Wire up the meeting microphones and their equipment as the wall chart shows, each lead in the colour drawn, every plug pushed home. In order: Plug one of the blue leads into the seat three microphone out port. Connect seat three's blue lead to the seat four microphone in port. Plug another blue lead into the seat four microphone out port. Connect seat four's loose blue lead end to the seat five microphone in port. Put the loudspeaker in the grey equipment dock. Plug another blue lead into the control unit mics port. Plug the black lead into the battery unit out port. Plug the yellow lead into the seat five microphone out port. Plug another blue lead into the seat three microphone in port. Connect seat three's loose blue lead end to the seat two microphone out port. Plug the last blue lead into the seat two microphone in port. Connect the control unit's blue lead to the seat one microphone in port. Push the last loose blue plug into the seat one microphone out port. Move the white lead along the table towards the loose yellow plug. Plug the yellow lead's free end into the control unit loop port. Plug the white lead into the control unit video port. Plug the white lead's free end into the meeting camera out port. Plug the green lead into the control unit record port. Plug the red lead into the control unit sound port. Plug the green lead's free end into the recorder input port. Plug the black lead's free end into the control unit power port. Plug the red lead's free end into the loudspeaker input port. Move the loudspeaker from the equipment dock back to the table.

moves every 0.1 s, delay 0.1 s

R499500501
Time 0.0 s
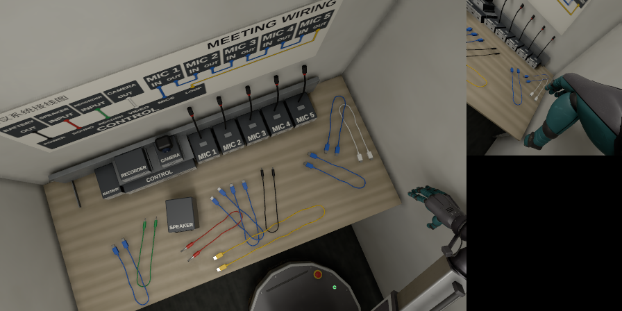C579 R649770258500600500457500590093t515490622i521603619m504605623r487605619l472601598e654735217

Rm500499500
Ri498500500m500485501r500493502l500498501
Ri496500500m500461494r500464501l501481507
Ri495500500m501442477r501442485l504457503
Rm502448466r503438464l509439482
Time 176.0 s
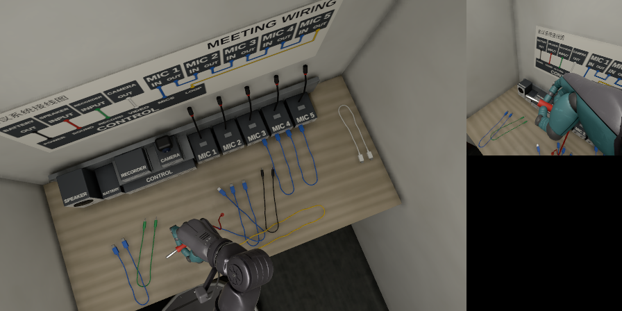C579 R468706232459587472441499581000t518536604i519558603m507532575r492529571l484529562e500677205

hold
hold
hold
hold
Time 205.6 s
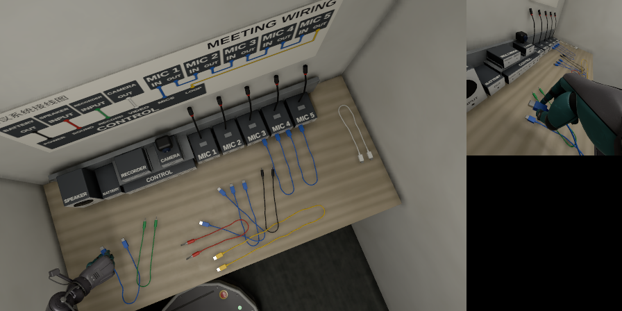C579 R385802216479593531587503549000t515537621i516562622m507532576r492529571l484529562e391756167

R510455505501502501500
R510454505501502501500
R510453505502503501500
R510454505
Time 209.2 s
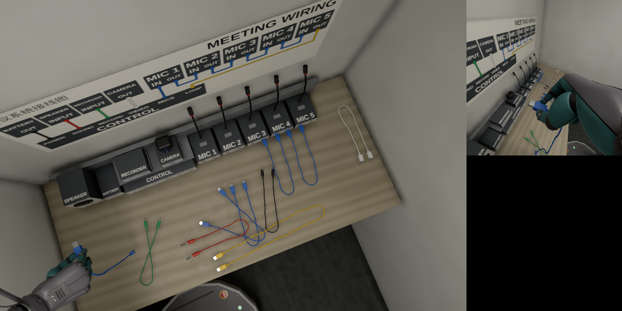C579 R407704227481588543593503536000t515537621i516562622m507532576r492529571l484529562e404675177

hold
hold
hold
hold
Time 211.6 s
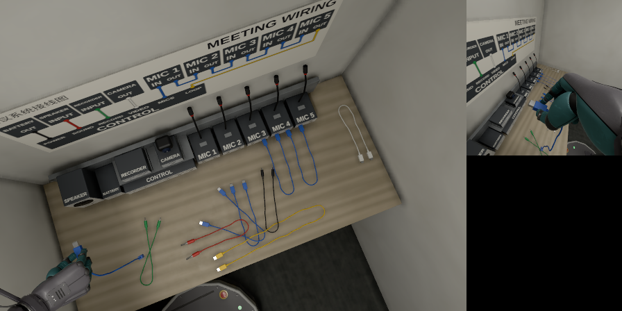C579 R407704227481588543593503536000t515537621i516562622m507532576r492529571l484529562e404675177

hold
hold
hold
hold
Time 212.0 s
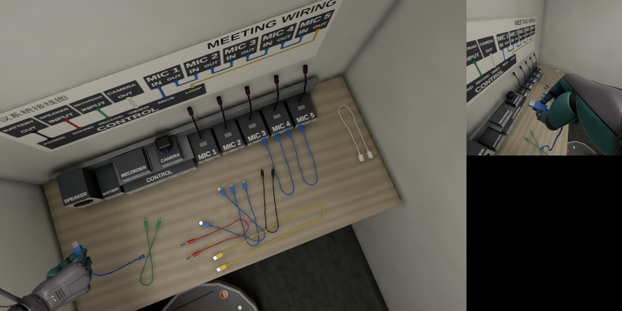C579 R407704227481588543593503536000t515537621i516562622m507532576r492529571l484529562e404675177

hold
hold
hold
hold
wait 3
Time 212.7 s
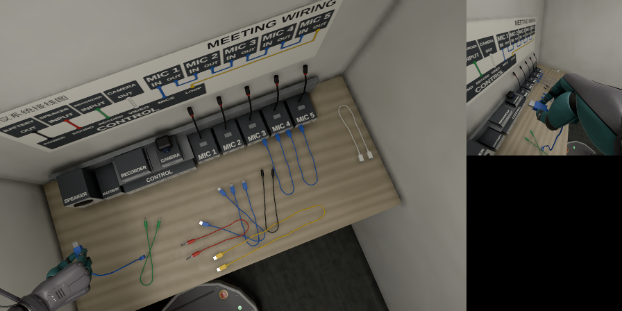C579 R407704227481588543593503536000t515537621i516562622m507532576r492529571l484529562e404675177

R501501504
R506507516
R511512528
R515515536499500500500
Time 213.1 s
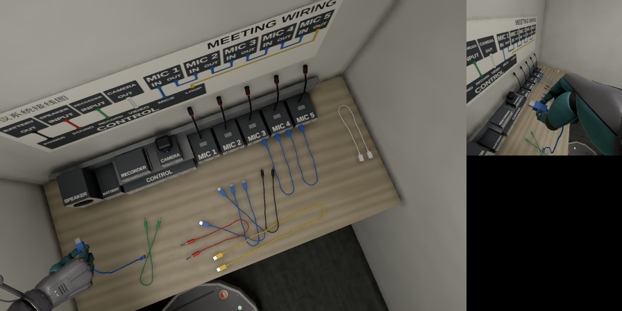C579 R409706233481588543593503536000t515537621i516562622m507532576r492529571l484529562e406677181

R515516537
R515515536499500499500
R514515536
R514515536
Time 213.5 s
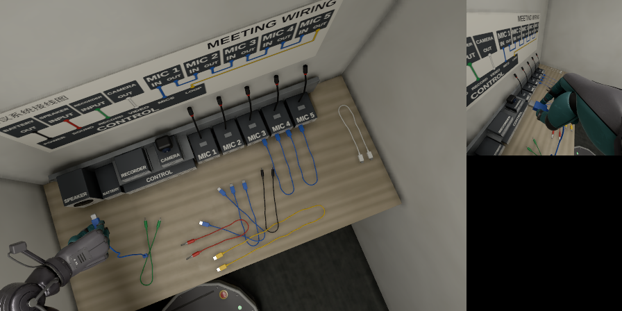C579 R414712245481589541593503536000t515537621i516562622m507532576r492529571l484529562e409680191

R514516535499501500500
R514516535
R515515536
R515515536500500499500
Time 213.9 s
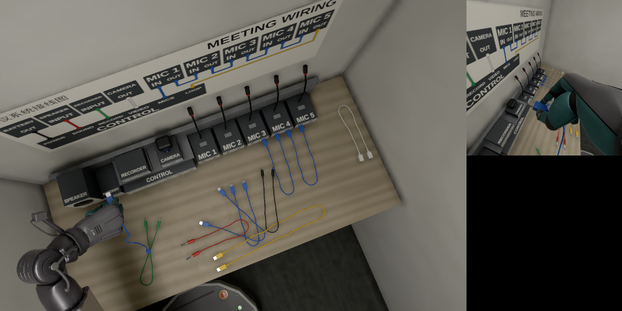C579 R419719260482590540593503536000t515537621i516562622m507532576r492529571l484529562e413685205

R514515535
R514516536499500499500
R514516532
R514524513499500500500
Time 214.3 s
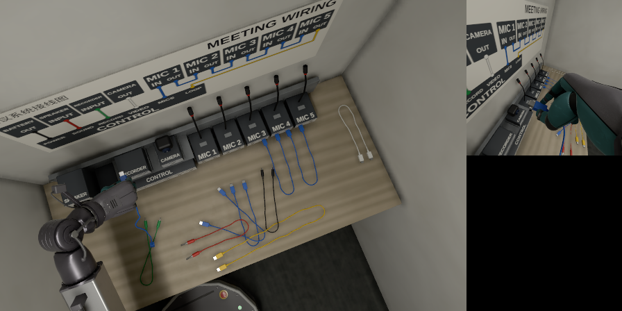C579 R426726276483591539593503536000t515537621i516562622m507532576r492529571l484529562e418691222

R514532491499500499500
R514537479498500499500
R514537478498500499500
R514537478498500499500
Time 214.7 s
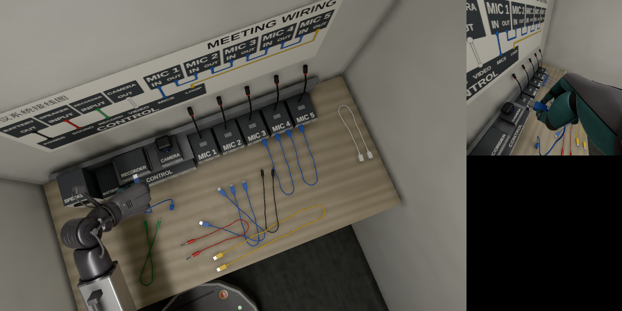C579 R431738271483591537593503536000t515537621i516562622m507532576r492529571l484529562e422700218

R515536478498500499500
R516537477497500499500
R516536477
R517537476498500500500
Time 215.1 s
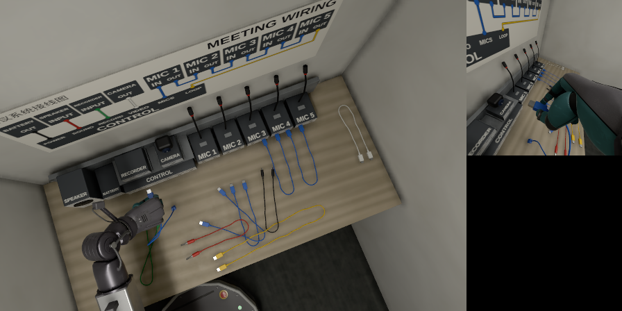C579 R438756260485593534593502536000t515537621i516562622m507532576r492529571l484529562e429716207

R517537476
R517537478498500500500
R517538481498500499500
R517539485
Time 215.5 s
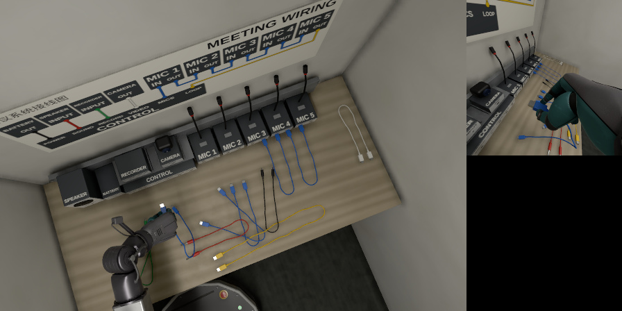C579 R444769252484593533593503536000t515537621i516562622m507532576r492529571l484529562e434726199

R516540488
R514541493499500500500
R512542498
R511543504
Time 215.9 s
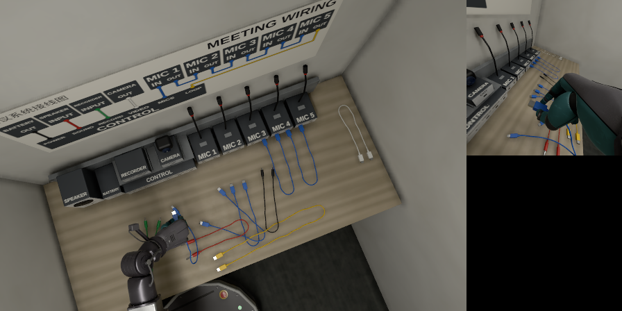C579 R451789247485594532593503536000t515537621i516562622m507532576r492529571l484529562e440743194

R509544508
R507544513
R505544517
R502542521
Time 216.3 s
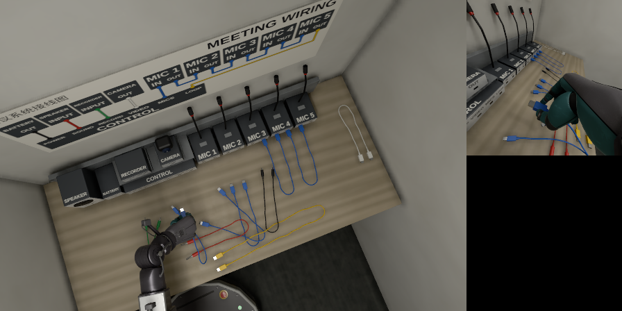C579 R454805251485594532593503536000t515537621i516562622m507532576r492529571l484529562e442754197

R500541523
R497538526500501499500
R495537528
R492534529500501499500
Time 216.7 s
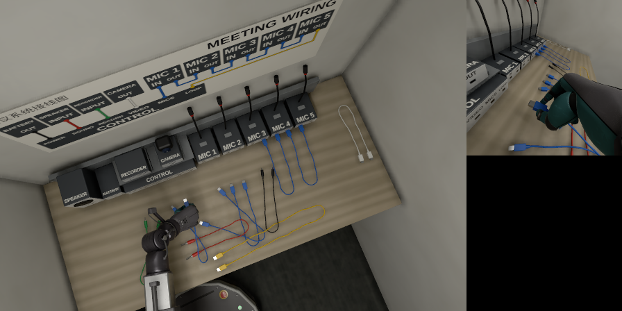C579 R453824262486594532594502535000t515537621i516562622m507532576r492529571l484529562e441772210

R491532530500501498500
R489532532
R489530531500501499500
R491522525
